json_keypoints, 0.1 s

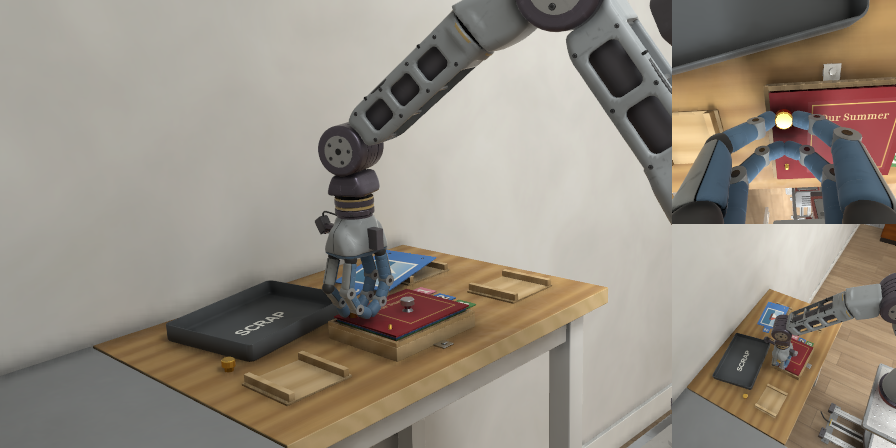R 814 158 56, 0 0 -100, -3 -100 0, 15, tips 19 -15 146, 18 16 146, -18 5 142, -18 -5 142. Base. Camera -68 998 492, 72 -65 -24, -68 -73 -6
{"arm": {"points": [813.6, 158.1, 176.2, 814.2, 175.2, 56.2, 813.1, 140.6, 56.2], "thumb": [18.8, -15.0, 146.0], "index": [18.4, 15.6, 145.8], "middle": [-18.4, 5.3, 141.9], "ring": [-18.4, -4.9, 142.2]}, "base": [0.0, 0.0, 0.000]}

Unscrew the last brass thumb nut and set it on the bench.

{"arm": {"points": [815.7, 148.5, 177.2, 810.9, 157.0, 57.2, 820.8, 139.6, 57.2], "thumb": [18.8, 6.0, 136.0], "index": [18.4, -14.6, 130.8], "middle": [-18.4, -11.7, 132.9], "ring": [-18.4, 12.1, 132.2]}, "base": [-0.1, 0.0, 0.000]}
